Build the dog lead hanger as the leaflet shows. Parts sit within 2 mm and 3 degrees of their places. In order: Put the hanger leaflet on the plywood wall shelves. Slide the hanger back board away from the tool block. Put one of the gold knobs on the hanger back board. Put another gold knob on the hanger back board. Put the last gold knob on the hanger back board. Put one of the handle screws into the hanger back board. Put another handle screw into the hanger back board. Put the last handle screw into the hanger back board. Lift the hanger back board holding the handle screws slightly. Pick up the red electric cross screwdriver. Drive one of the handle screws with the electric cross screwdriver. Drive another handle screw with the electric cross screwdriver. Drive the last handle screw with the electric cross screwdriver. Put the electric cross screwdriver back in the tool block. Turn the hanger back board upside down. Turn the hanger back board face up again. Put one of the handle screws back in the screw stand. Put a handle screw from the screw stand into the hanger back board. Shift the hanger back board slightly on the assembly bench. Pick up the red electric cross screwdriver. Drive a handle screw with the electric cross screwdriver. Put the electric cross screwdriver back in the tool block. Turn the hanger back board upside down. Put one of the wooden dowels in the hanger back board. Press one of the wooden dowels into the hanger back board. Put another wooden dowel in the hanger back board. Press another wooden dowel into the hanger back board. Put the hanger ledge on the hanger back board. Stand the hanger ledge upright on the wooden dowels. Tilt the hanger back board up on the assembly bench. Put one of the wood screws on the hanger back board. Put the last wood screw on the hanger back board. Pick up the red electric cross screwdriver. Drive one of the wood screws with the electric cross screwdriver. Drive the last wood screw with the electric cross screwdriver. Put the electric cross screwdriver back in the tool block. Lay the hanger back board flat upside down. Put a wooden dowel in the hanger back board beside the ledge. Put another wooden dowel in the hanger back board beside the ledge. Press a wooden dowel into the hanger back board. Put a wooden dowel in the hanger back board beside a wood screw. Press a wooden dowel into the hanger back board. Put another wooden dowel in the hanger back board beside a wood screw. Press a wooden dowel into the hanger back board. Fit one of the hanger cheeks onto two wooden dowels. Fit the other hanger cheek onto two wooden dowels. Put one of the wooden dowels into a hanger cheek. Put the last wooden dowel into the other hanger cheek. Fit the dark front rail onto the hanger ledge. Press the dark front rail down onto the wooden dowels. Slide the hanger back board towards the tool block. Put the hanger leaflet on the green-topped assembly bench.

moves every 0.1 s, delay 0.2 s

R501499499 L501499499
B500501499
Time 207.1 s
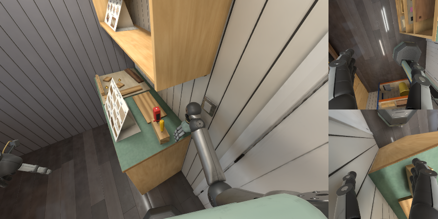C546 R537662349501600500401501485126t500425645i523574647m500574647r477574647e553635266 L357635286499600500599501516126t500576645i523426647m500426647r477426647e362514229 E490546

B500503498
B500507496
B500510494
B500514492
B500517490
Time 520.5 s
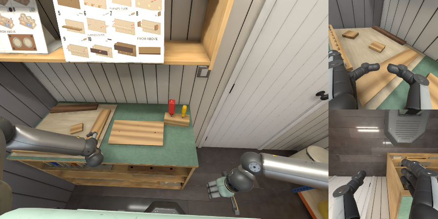C547 R571683275500600500400500496083t500449646i523550647m500550647r477550647e635578256 L375664343434530569569487572015t500518629i523402633m500485630r477400631e376567291 E502547

L497499497498499495500e478500469
L495495499499499496500
L496497498499500496500
L497499498499500496500
L499499499498499496500e492503484
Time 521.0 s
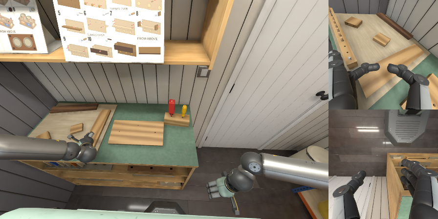C547 R571683275500600500400500496083t500449646i523550647m500550647r477550647e635578257 L372665341438549562561481577015t500518629i523402633m500485631r477400632e366562279 E502547

L498499498498499496500
L495500495497498494500e488504476
L492500495495497488500
L488500492492495485500
L488500492491494484500
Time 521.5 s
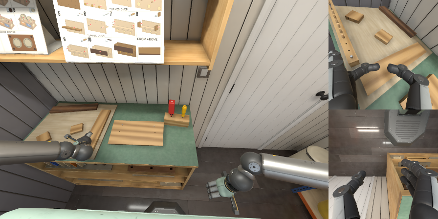C547 R571683275500600500400500496083t500449646i523550647m500550647r477550647e635579256 L371666340442557559558478578015t500518629i523402633m500485631r477400632e361563270 E502547

L488500493491493484500
L488500494491493485500
L489500493490493485500
L490501492490492486500
L489500493490492486500
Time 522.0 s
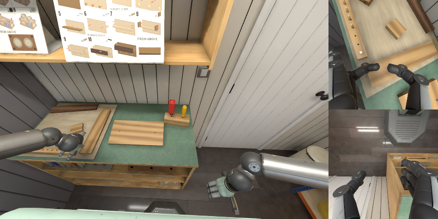C547 R571683275500600500400500496083t500449646i523550647m500550647r477550647e635579257 L364667337456579542542477587015t500518629i523402633m500485631r477400632e357560260 E502547

L489501493489492486500
L489501493489492487500
L489501494489492487500
L489502494489492486500
L490502494490492487500
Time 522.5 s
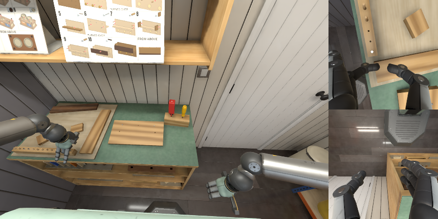C547 R571683275500600500400500496083t500449646i523550647m500550647r477550647e635579257 L359669333474594520524486596015t500518629i523402633m500485631r477400632e357558260 E502547

L489501493490492487500
L490501493491493488500
L491505493493495492500
L494510494
L496510496499499499500
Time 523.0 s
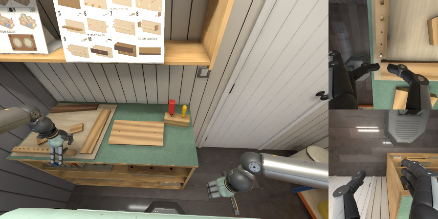C547 R571683275500600500400500496083t500449646i523550647m500550647r477550647e635579257 L353670329497600500507501600015t500518629i523402633m500485631r477400632e359559267 E502547

L499505498
hold
hold
hold
hold
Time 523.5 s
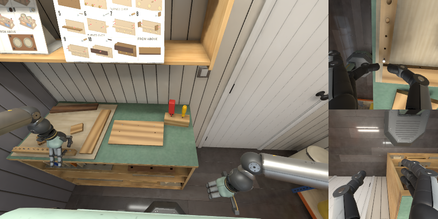C547 R571683275500600500400500496083t500449646i523550647m500550647r477550647e635579256 L351674328500600496505504600015t500518629i523402633m500485631r477400632e361561270 E502547

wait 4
L501505499
L501510499
L501511499
L501509499
L501505499
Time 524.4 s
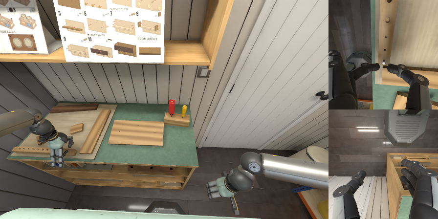C547 R571683275500600500400500496083t500449646i523550647m500550647r477550647e635579257 L351676328500600496505504600015t500518629i523402633m500485631r477400632e361562271 E502547

L501501499501500501500
hold
hold
hold
hold
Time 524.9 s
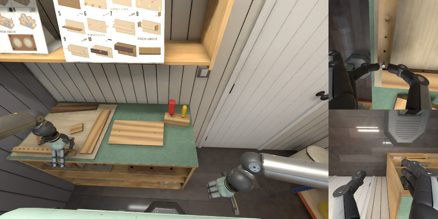C547 R571683275500600500400500496083t500449646i523550647m500550647r477550647e635579257 L351679328499600497505503600015t500518629i523402633m500485631r477400632e362563271 E502547

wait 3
Lt500496500i500496496m500503500r500497497
Lt500495500m500505500
L500499498t500495500m500505500
Lt500496500m500505500r500497497
Lt500496500m500505500
Lt500496500m500505500
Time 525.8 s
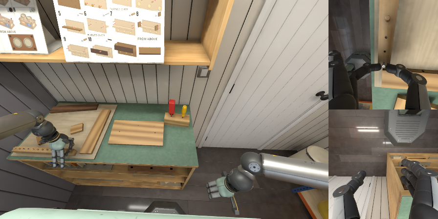C547 R571683275500600500400500496083t500449646i523550647m500550647r477550647e635579256 L351679328499600497505503600006t500513629i523402633m500489631r477400632e362563271 E502547

Lt500500499m500501499
Lt500499498i500497497m500504497r500498499
Lt500498498i500501501m500505496r500502502
Lt500497498i500503502m500505497r500505504
Li500504503m500505498r500506505
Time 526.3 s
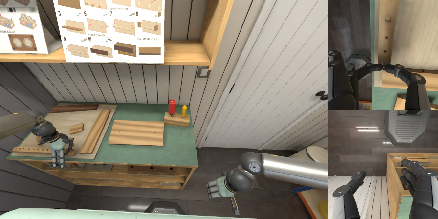C547 R571683275500600500400500496083t500449646i523550647m500550647r477550647e635579257 L351679328499600497505503600002t500512629i523403634m500492630r477400632e362563271 E502547

Lr500505504
L501499499i500505504r500504503
L501498499i500505503
L501497499
L501495499i500501500
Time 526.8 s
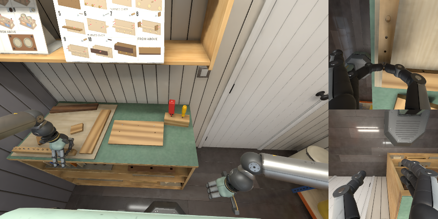C547 R571683275500600500400500496083t500449646i523550647m500550647r477550647e635579257 L351679328499600497505503600002t500512629i523408638m500492630r477407637e362563271 E502547

Li500503502r500501501
L501497499i500505503
hold
L500498500i500502501
hold
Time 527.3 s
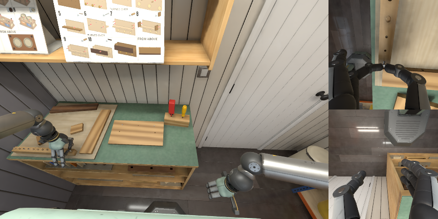C547 R571683275500600500400500496083t500449646i523550647m500550647r477550647e635579257 L351678328499600497505503600002t500512629i523414642m500492631r477409639e361563270 E502547

Li500501500
hold
hold
Li500501501
hold
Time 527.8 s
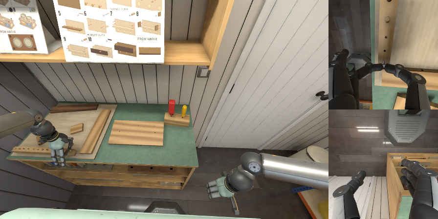C547 R571683275500600500400500496083t500449646i523550647m500550647r477550647e635579256 L351678328499600497505503600002t500512629i523417642m500492631r477410639e361563270 E502547

hold
L501489499
L501479499
L501477499
L502481499
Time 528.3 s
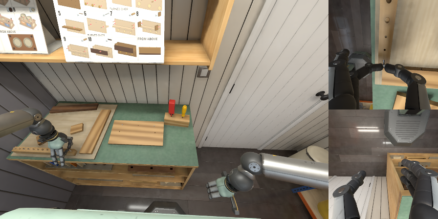C547 R571683275500600500400500496083t500449646i523550647m500550647r477550647e635579256 L351675328499600497505503600002t500512629i523417643m500492631r477410639e361562270 E502547

L505487501
L510491503
L517495507
L524498510
L533499514
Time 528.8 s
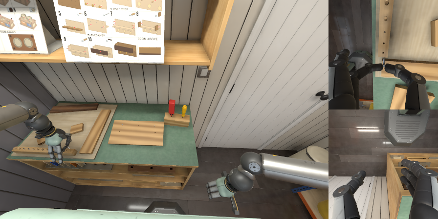C547 R571683275500600500400500496083t500449646i523550647m500550647r477550647e635579257 L354668329499600497505503600002t500512629i523418643m500492631r477410639e360559268 E502547

L541499518e511499524
L547499521e514500529
L549498523
L551499523
L550498523
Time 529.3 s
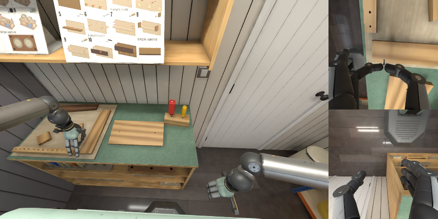C547 R571683275500600500400500496083t500449646i523550647m500550647r477550647e635578257 L374668339499600497505503600002t500512629i523418643m500492631r477410639e364559277 E502547

L549499522
L550499522
L549499522
L550498523
L550498523
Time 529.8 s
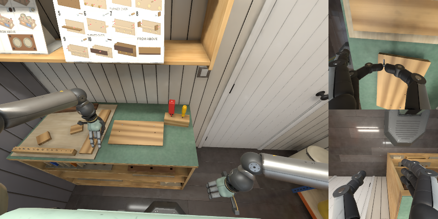C547 R571683275500600500400500496083t500449646i523550647m500550647r477550647e635579256 L401667352499600497505503600002t500512629i523418643m500492631r477410639e375562292 E502547

L549499522
L549499522
L549498523
L550498523
L547500521500500500500
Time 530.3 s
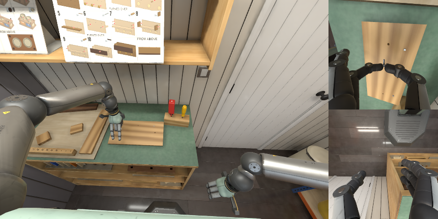C547 R571683275500600500400500496083t500449646i523550647m500550647r477550647e635579256 L427667364499600497505503600002t500512629i523418643m500492631r477410639e393565307 E502547

L541502518
L531505515
L519510510
L507512505
L500508501
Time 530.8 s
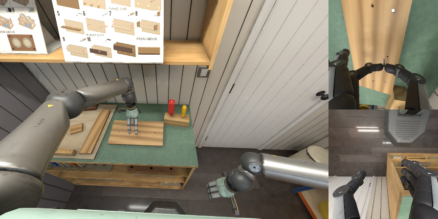C547 R570683275500600500400500496083t500449646i523550647m500550647r477550647e635579256 L448668374499600496505504600002t500512629i523418643m500492631r477410639e418568317 E502547

hold
hold
hold
L500499499
hold
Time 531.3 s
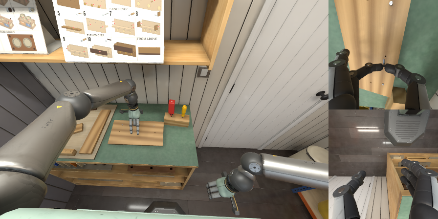C547 R570683275500600500400500496083t500449646i523550647m500550647r477550647e635578256 L450672376499600497505503600002t500512629i523418643m500492631r477410639e423570317 E502547

hold
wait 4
L498499498
hold
hold
hold
